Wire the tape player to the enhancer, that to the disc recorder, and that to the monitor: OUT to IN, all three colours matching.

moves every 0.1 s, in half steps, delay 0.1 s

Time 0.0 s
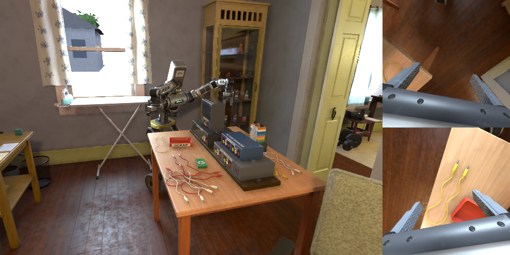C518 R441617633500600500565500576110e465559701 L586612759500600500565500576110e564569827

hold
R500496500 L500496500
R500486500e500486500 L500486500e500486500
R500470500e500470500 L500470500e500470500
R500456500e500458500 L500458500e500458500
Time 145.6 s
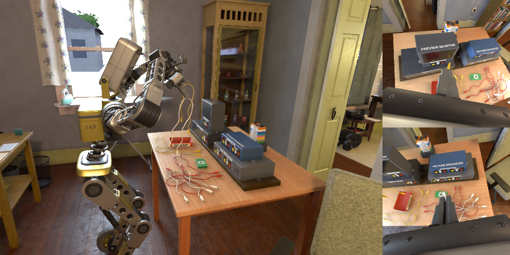C518 R498546514558577527542500409003e461547443 L496544629568572487481499402000e400535663

R545494467505504487500 L501510592502544504500
R541494470505504489500 L499512587502542504500
R534496475503504492500 L498512577504538504500
R528496477503504492500 L499512566504534504500
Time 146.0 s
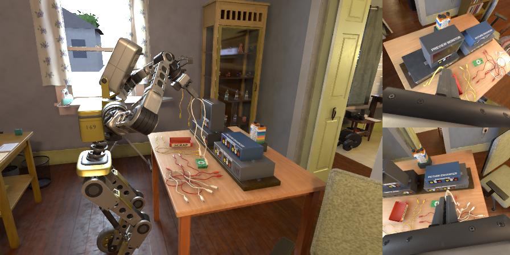C518 R507545507565571528539500408003e459553439 L496546649559574467452499412000e401542667

R522496482503502494500 L498512557504528502500
R519498486502502496500 L497512551502522502500
R511498493502502496500 L498508540502516502500
R506498495 L499510528502512502500
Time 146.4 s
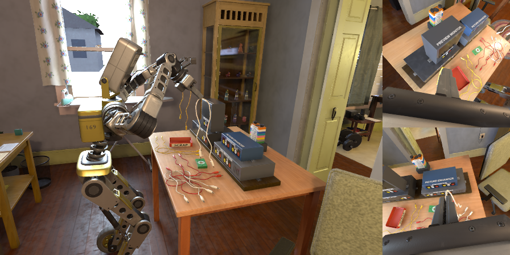C518 R512544503568568527537500407003e457555437 L495549660550576458436500423000e408544665

R502500498 L498526516502508502500
L497544510
R500500502 L495556507500502500500
L492558501502502500500
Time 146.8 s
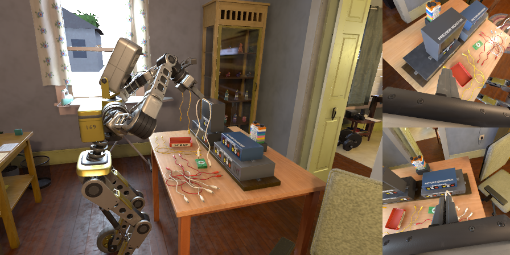C518 R512544503569567528537500407003e457556437 L495556664547577456432500427000e409546665

L485560493502500502500
L477562492502500504500
L469562491502500504500e454526523
L463562490502500504500e450524521
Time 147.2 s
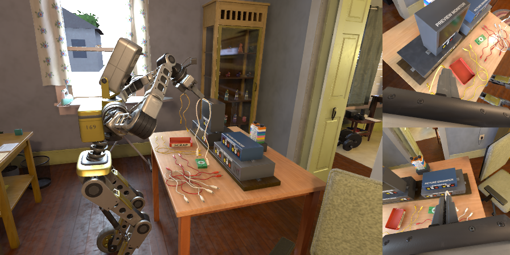C518 R512544503569567528537500407003e457556437 L491569663546578457431500427000e402553671

L458560486504498504500e443522518
L454562484507498505500e445524515
L450560479507496507500
L445562477507494509500
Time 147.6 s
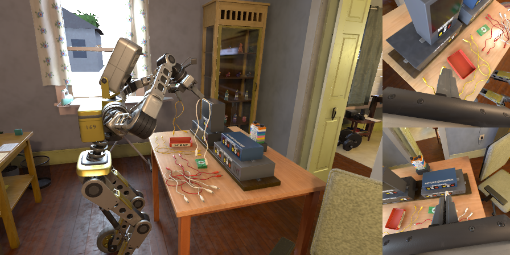C518 R512544503569567528537500407003e457556437 L482582659544581461433501426000e391558675

L443564475507492509500
L443564472507492511500
L443564468509492513500
L444564465509490513500
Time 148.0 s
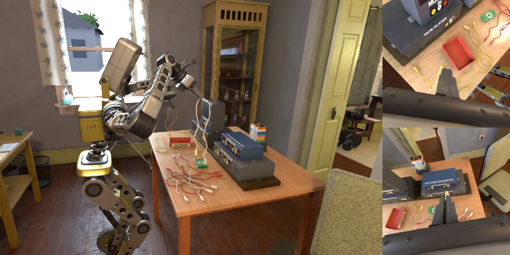C518 R512544503569567528537500407003e457556437 L470596653540586468437500422000e379564676

L446564461509488513500
L447564457509488513500
L453562450509490513500
L457562448510490515500
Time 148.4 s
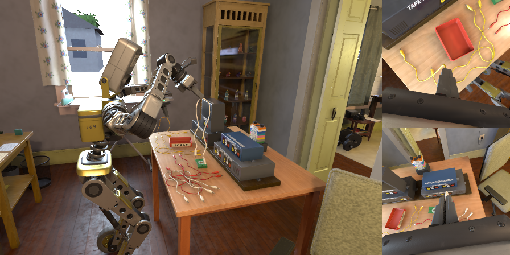C518 R512544503569567528537500407003e457556437 L459609645534591478444500417000e372568676

L463560447508490515500
L467560447507490513500
L473556448507492513500
L479554452507494511500e540490502
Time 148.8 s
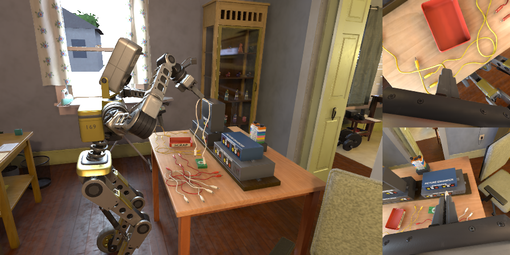C518 R512544503569567528537500407003e457556437 L451622633526596486450500413000e373569676

L487552455505496510500
L494550456505498508500
L496548460503498508500
L498546462503498508500
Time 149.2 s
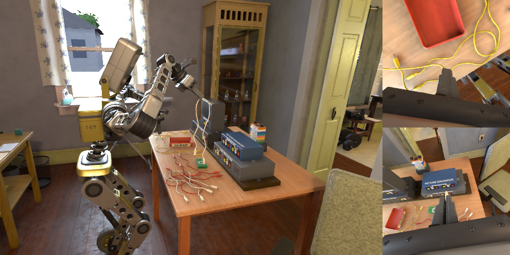C518 R512544503569567528537500407003e457556437 L449633624519598490452500412000e383568677

L500544464503500508500
L501542466503500506500
L499534472503500506500
L500526478502500504500
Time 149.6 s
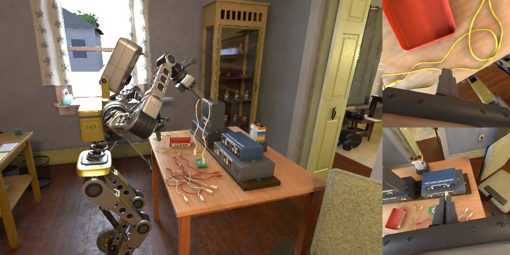C518 R512544503569567528537500407003e457556437 L449643616514599492453500412000e396569675

L500518484
L501514490500500502500
hold
L500502498
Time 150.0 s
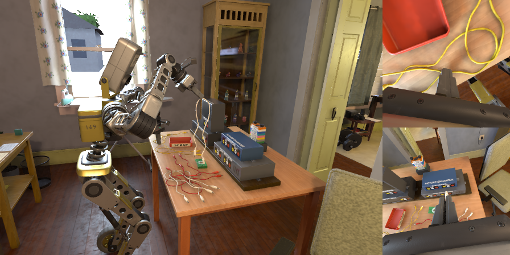C518 R512544503569567528537500407003e457556437 L449646613512599493453500412000e402571674

hold
hold
hold
hold
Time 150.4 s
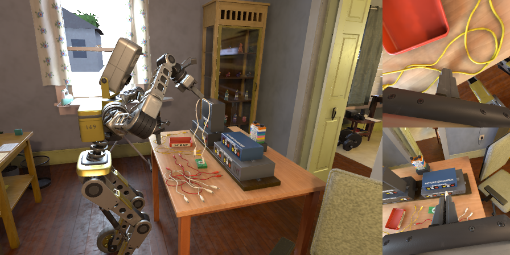C518 R512544503569567528537500407003e457556437 L449646613512599493453500412000e403571673

hold
hold
hold
L500502500500500500530
hold
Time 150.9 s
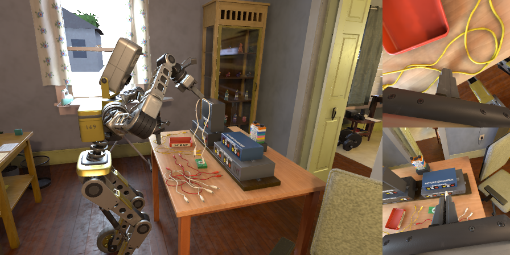C518 R512544503569567528537500407003e457556437 L449646613512599493453500412000e403571673

hold
hold
hold
L500492500
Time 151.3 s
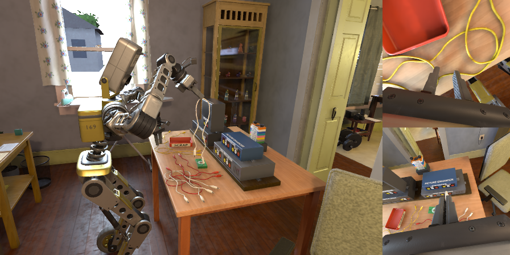C518 R512544503569567528537500407003e457556437 L449647613512599493453500412030e403571673

L498484502
L496470502
L494458503
L494448503e482472504
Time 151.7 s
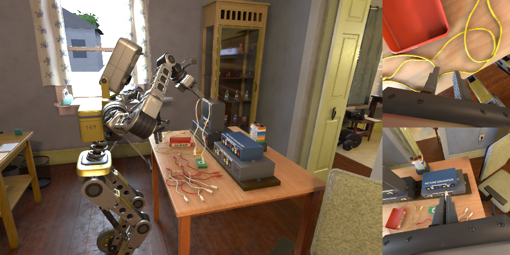C518 R512544503569567528537500407003e457556437 L448642613512599493453500412030e400569674

L494440505
L494442503
L496450500
L500468500
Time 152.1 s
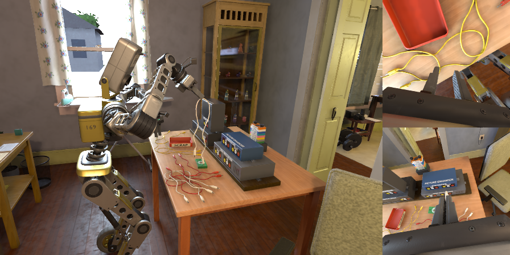C518 R512544503569567528537500407003e457556437 L447630614512599493453500412030e397564674

hold
L500498502
hold
L500500500
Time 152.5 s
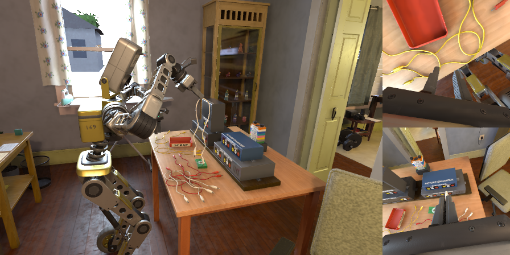C518 R512544503569567528537500407003e457556437 L447627614512599493453500412030e396563674

L503502506500494498500
L506504518497486494503
L510508535495472490500
L513510551495458486500
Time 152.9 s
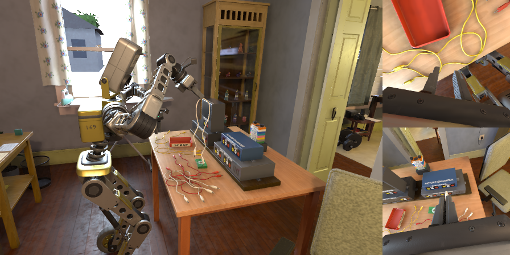C518 R512544503569567528537500407003e457556437 L447627616514599493457500410032e394564675

L516510563496448482500
L519510568498444480503
L519512570500442480500
L519512572500442480500
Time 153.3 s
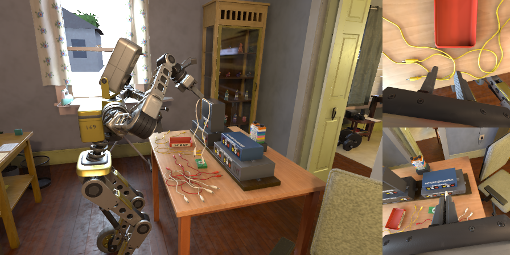C518 R512544503569567528537500407003e457556437 L451629628528596498491500400036e381569677

L517512575504442480500
L515510575506442479504
L515510575508442481500e490502499
L515510575510442483500e506498501
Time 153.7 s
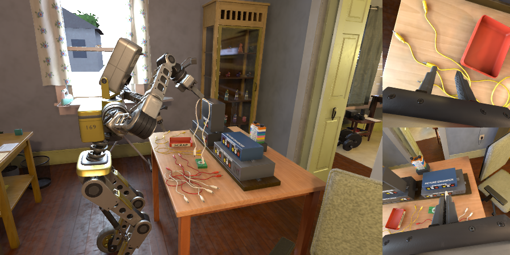C518 R512544503569567528537500407003e457556437 L455632646540590517539500408040e373572676

L514510577512442483500e518500500
L511510575512442483504
L510510575515442484500
L510510575517442488500
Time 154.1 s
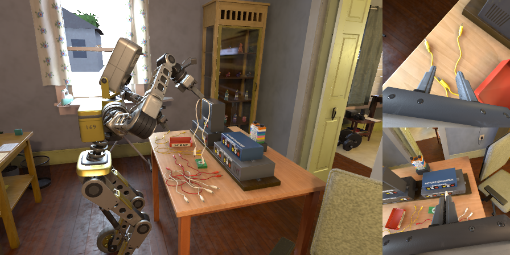C518 R512544503569567528537500407003e457556437 L457634662538582542574500432044e378572677

L509510573517444490500
L507508570517448490500
L504506556515456492500
L502504538510468497503
